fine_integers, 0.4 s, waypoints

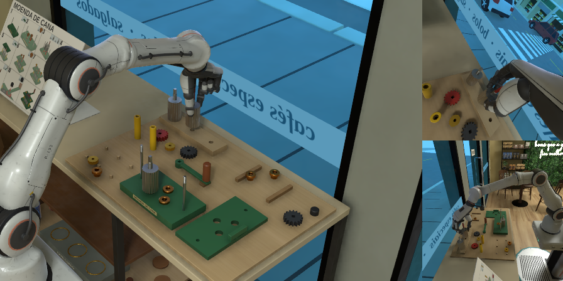R 778 189 124, 0 0 -100, 83 56 0, 34, tips 21 38 176, 34 92 179, 9 93 178, -14 59 81, -31 59 73. Base. Camera -379 -1063 1176, 58 58 -57, 73 -68 5
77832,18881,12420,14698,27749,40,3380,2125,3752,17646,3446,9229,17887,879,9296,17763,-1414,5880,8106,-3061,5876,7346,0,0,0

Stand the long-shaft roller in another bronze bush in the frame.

71237,14115,15855,15470,27355,21,1884,2432,6650,16740,3147,7483,17364,844,8049,17259,-1481,5992,7980,-3034,5924,7240,-3,-7,-3
